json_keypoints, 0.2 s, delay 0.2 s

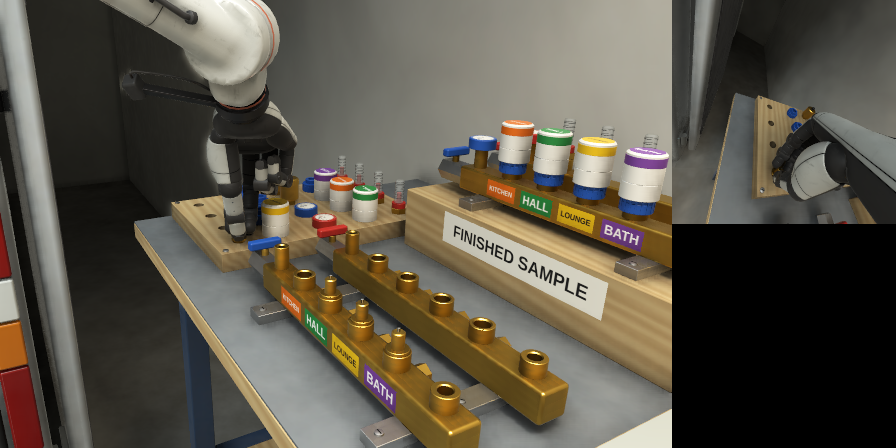R 567 3 915, -1 0 -100, 65 76 0, 0, tips 21 56 176, 34 79 178, 8 75 177, -14 58 82, -30 58 74. Base. Camera 153 -672 1202, 62 70 -34, 75 -66 2
{"arm": {"points": [568.3, 2.8, 1034.9, 561.0, -4.9, 914.9, 574.0, 10.3, 914.8], "thumb": [20.9, 56.2, 176.0], "index": [33.7, 79.1, 178.2], "middle": [8.3, 75.5, 176.8], "ring": [-14.0, 58.1, 81.7], "little": [-30.4, 58.1, 74.0]}, "base": [0.0, 0.0, 0.000]}

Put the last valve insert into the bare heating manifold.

{"arm": {"points": [567.1, -7.4, 1076.7, 560.0, -15.0, 956.7, 573.0, 0.1, 956.6], "thumb": [22.9, 66.3, 172.9], "index": [31.7, 71.5, 175.2], "middle": [8.3, 73.1, 175.9], "ring": [-14.2, 60.5, 79.5], "little": [-30.5, 59.4, 72.6]}, "base": [0.1, 0.0, -0.001]}
